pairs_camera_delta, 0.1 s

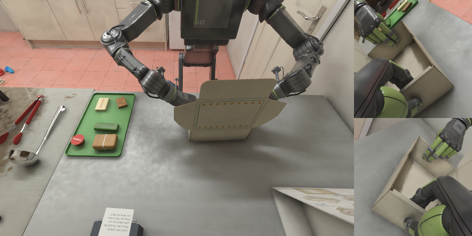R 47 -17 711, 11 63 77, 99 -10 -5, 2, tips 15 38 122, 23 55 124, 6 56 124, -11 44 57, -22 42 51. L 275 -21 721, -14 66 74, 99 11 9, 1, tips 16 -40 123, 23 -57 124, 5 -56 124, -10 -44 56, -22 -42 51. Base. Camera 588, 1 -63 -77

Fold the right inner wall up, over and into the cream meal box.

R: position x=+0 y=+6 z=+7 rotation rx=+0.2 ry=+0.3 rz=+0.1 grip=-2 thumb thumb_x=+1 thumb_y=+10 thumb_z=-3 index index_x=-1 index_y=-6 index_z=-3 middle middle_x=+0 middle_y=-6 middle_z=-3 ring ring_x=+0 ring_y=+0 ring_z=+0 little little_x=+0 little_y=+0 little_z=+0 | L: position x=+0 y=+1 z=+2 rotation rx=+0.5 ry=+0.0 rz=+0.0 grip=-1 thumb thumb_x=+2 thumb_y=-21 thumb_z=-10 index index_x=-2 index_y=+9 index_z=-3 middle middle_x=+0 middle_y=+9 middle_z=-5 ring ring_x=+0 ring_y=+0 ring_z=+0 little little_x=+1 little_y=+0 little_z=+0 | base forward=+0 left=+0 turn_left=+0.0
